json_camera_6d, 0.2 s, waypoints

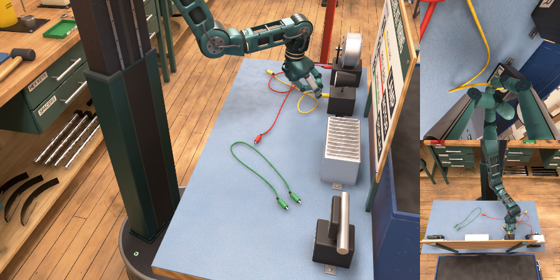R 352 -149 1293, 60 71 38, 75 -33 -57, 17, tips 0 29 105, 9 5 148, -9 5 147. Base. Camera 779, -6 -77 -64
{"arm": {"position": [0.352, -0.149, 1.293], "rotation": [0.278, -0.624, 0.731, 0.751, -0.334, -0.570], "gripper": 0.017, "thumb": [0.000, 0.029, 0.105], "index": [0.009, 0.005, 0.148], "middle": [-0.009, 0.005, 0.147]}, "base": [0.000, 0.000, 0.000]}

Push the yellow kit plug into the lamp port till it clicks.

{"arm": {"position": [0.355, -0.149, 1.292], "rotation": [0.282, -0.628, 0.725, 0.746, -0.332, -0.577], "gripper": 0.002, "thumb": [0.000, 0.028, 0.103], "index": [-0.004, -0.002, 0.139], "middle": [0.004, -0.002, 0.139]}, "base": [-0.001, 0.000, 0.000]}
